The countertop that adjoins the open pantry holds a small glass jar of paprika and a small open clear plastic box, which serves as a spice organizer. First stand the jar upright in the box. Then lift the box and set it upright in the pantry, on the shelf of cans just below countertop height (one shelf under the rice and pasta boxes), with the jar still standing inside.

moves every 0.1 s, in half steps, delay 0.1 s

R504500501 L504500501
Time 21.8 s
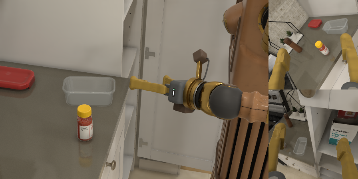C535 R522598583408535480492532595100e610565659 L513648470431526568572535560100e628628411

L503498497
L494494501506498499500
L481486507513496500500
L462478518524492499500
L443472525532490496500e393494473
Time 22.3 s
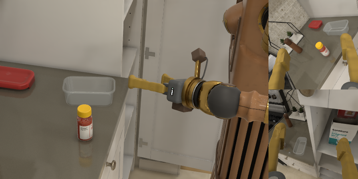C535 R522598583409535480492532594100e610565659 L512647471431524568571533561100e627628410

L427470531540484492500e372494476
L412476533543480486500e356492479
L400486536544474479500
L393504541541470469500
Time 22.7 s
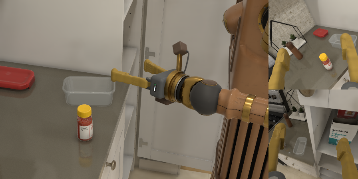C535 R522598583409535480492532594100e610565659 L500643476426513566567516572100e614628407

L392524545535466459500e322482507
L398550550525464448500
L413576555514462439500
Re473506501 L434596554501462433500e320456553
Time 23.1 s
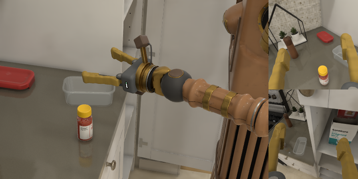C535 R522598583409535480492532594100e610565659 L481646483418516555553486583100e590626407

L457608548487464432500e327446566
L484608538476468433500e342434576
L507602526467470433500
L524590515463474438500
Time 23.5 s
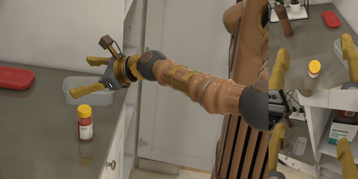C535 R522598583409535480492532594100e610565659 L471663492421549537527473592100e567620414

L536574504461478444500
L542558496462482452500
L542540493467486462500e426452573
L538526492473490470500e439458566
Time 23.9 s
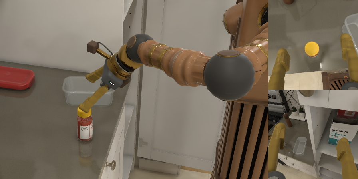C535 R522598583409535480492532594100e610566659 L475677494439578514506488599100e552611424

L526514493483494480500
L518508494489496488500
hold
hold
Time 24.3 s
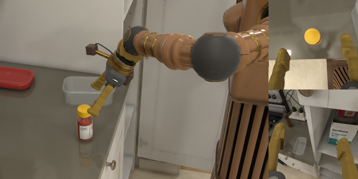C535 R522598583409535480492532594100e610565659 L479681493450587501501499600100e547605430

hold
hold
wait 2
L507498498
hold
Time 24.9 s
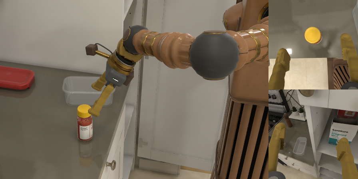C535 R522598583409535480492532594100e610565659 L480681493451587500501500600100e546605430

hold
L505498497
hold
hold
L498512499500500500472
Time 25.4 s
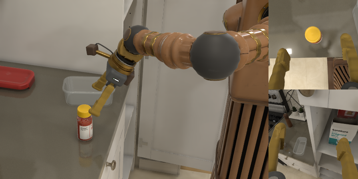C535 R522598583409535480492532594100e610566659 L480681492451587500501500600100e547605430

L490524499
L482540500
L474548499
L474552499
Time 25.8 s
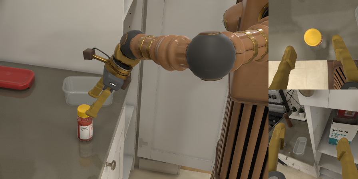C535 R522598583409535480492532594100e610565659 L478685493451587500501500600072e545606431

L473552498
L477544499
L482536500
L490522499
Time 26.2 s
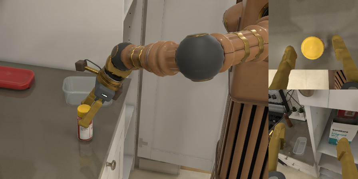C535 R522598583409535480492532594100e610565659 L472694493451587500501500600072e541609435

hold
hold
hold
L506498499500500500460
L506498499500500500460
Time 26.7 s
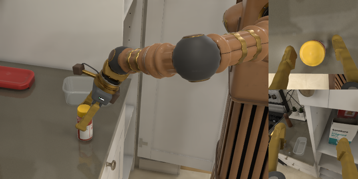C535 R522598583409535480492532594100e610565659 L471696493451587500501500600072e539610437

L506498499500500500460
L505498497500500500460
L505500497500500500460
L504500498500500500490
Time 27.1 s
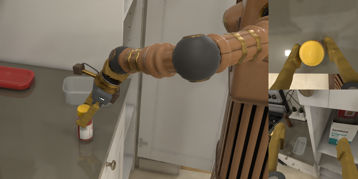C535 R522598583409535480492532594100e610565659 L471696493451587501501500600042e539610436

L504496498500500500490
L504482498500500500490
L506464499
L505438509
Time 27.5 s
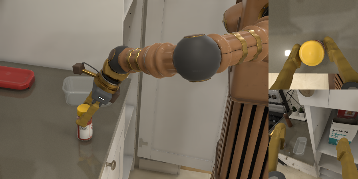C535 R522598583409535480492532594100e610566659 L471695493451587501501500600042e540610436

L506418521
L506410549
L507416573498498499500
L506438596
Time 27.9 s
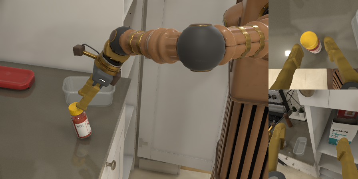C535 R522598583409535480492532594100e610565659 L471680500450587501501499600043e540602439

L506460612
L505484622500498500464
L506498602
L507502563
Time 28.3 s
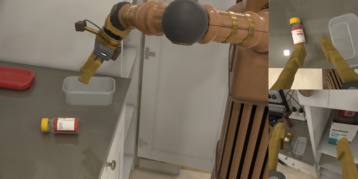C535 R522598583409535480492532594100e610565659 L471675519451587500499500600017e532597454

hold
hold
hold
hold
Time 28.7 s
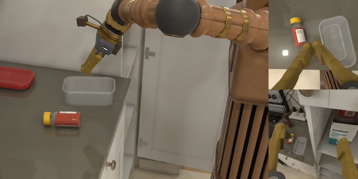C535 R522598583409535480492532594100e610565659 L472676522451587500499500600000e531597457

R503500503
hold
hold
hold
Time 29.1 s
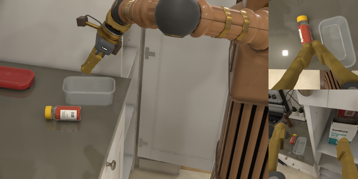C535 R522598583409535480492532594100e610566660 L472676522451587500499500600000e531597457

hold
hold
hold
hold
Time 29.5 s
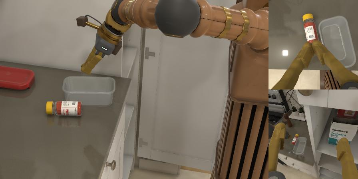C535 R522598583409535480492532594100e610566660 L472676522451587500499500600000e531597457

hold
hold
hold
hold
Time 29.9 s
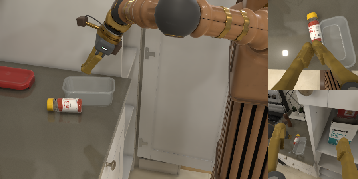C535 R522598583409535480492532594100e610566660 L472676522451587500499500600000e531597457

L493506499501500496540
L479518500501500490540
L459532499500500482540
L443544499499500476540
L428554499499502470532
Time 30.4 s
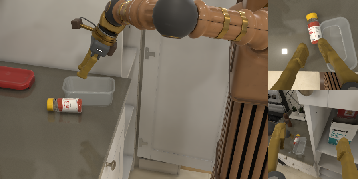C535 R522598583409535480492532594100e610566660 L468678522455589500499500600030e529599459

L420560499499502467500
L423558498500502469500
L433552499500502472500
L456542502501502477500
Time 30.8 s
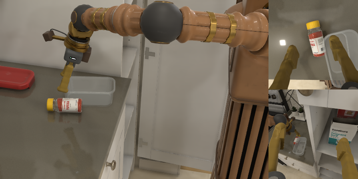C535 R522598583409535480492532594100e610566660 L454688522473596499500501600062e523609470

L479534506501504483500
L498520506501504490500
hold
hold
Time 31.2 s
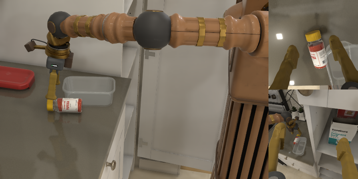C535 R522598583409535480492532594100e610566660 L447695523485599500502500600062e521619481

hold
L516498503500502500500
L516500503
hold
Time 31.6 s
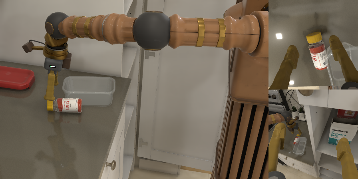C535 R522598583409535480492532594100e610566660 L446695522485599500501500600062e521619482

hold
hold
L516514508
L515530510
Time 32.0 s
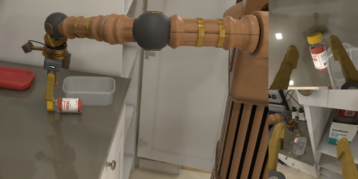C535 R522598583409535480492532594100e610566660 L446695522485599500500500600062e521620482

L517544511
L519552511500504500500
L521552510
L523550506
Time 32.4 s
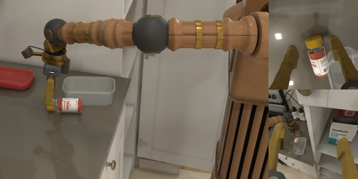C535 R522598583409535480492532594100e610566660 L445702523485599500500500600062e520625485

L523544506
L525538508
L525524508
hold
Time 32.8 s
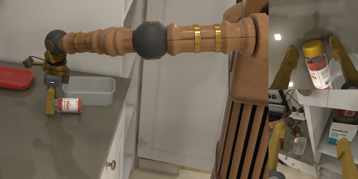C535 R522598583409535480492532594100e610566660 L445709523485599500500500600062e521629487

hold
L528500507
hold
hold
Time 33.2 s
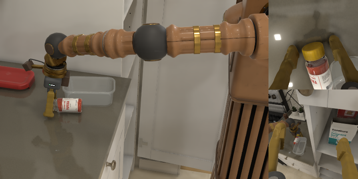C535 R522598583409535480492532594100e610566660 L444711523484599500500500600062e521630488

L528498507498506499460
L526498509498506499460
L528498510498506499460
L528500510501506498460
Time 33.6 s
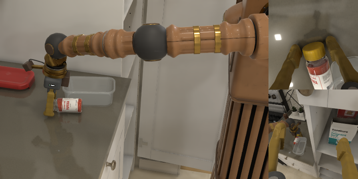C535 R522598583409535480492532594100e610566660 L444711522484599500500500600042e521630488

hold
L529500509501504498500
L529496503500504500500
L526488491
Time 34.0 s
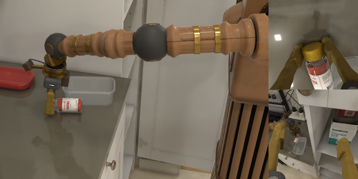C535 R522598583409535480492532594100e610566660 L444710522484599500500500600036e521630488

L520472480499504507500
L515452476500502516500
L521432481499504523500
L527414486500504531500
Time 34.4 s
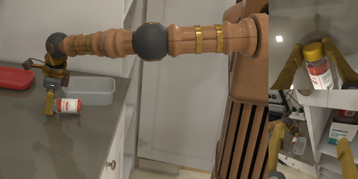C535 R522598583409535480492532594100e610566660 L444707518479598500499500600036e521626481

L530406492500506537500
L529412493502506541500
L525422495502506544500
L526436501502506544500
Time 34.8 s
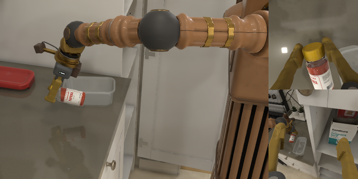C535 R522598583409535480492532594100e610566660 L447693517459591501503500600036e524611467

L527444505504506542500
L529448506504506542500
L529450506504508542500
L529450509504508545500
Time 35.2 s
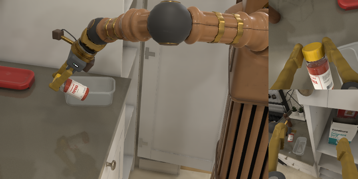C535 R522598583409535480492532594100e610566660 L451683517437578504506499600036e528603459

L529452512504508545500
L531458516504506545500
L533464520504506545500
L535470524504506545500
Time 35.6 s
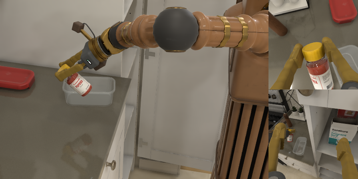C535 R522598583409535480492532594100e610566660 L455675519420559509511500599036e530605453

L538474529507506545500
L541480535507506545500
L545486540508506546500
L547492544508506546500
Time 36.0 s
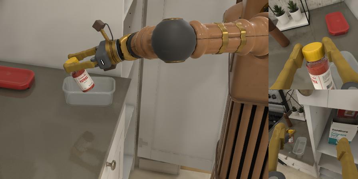C535 R522598583409535480492532594100e610566660 L460670524408536513514500599036e529611453

L548494545508506546500
L548496545508506546500
L548496543508506543500
L545498540508506540500
